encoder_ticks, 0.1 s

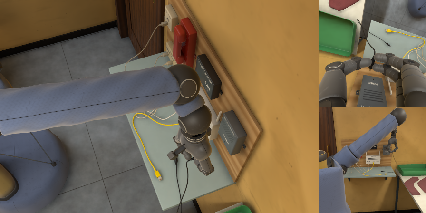R joints 26 132 -46 89 -71 38 -1, 299 -979 256, 10 -3 -99, 30 95 0, 3, tips 0 -15 159, 15 12 159, -15 10 160. Torso joints 567. Base. Camera -101 -1177 1238, 41 34 -85, 64 -77 0
2347,3555,1522,3062,1244,2476,2035,3,0,-15,159,15,12,159,-15,10,160,567,0,0,2048

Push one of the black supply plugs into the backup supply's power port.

2333,3522,1545,3078,1255,2442,2078,0,0,-8,155,15,9,157,-15,4,157,567,0,0,2048
